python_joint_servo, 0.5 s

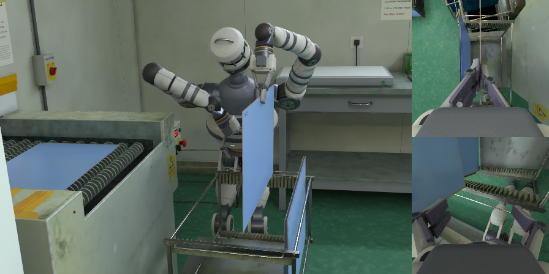R joints 146 21 62 129 -62 -30 88, 258 53 47, -14 50 -86, -5 -87 -50, 120. L joints 162 23 68 66 -64 -88 36, 535 157 324, 43 -2 -90, -5 -100 0, 1. Torso joints 375. Camera 2203 349 686, -93 -22 -28, -22 98 -4
right.servo_j([2.542, 0.368, 1.086, 2.248, -1.088, -0.532, 1.543])
right.gripper.move(0.120)
left.servo_j([2.829, 0.399, 1.192, 1.152, -1.123, -1.534, 0.626])
left.gripper.move(0.001)
torso.move(0.375)

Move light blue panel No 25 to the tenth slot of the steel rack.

right.servo_j([2.544, 0.368, 1.086, 2.250, -1.089, -0.531, 1.545])
left.servo_j([2.799, 0.441, 1.229, 1.240, -1.175, -1.519, 0.685])
left.gripper.move(0.000)
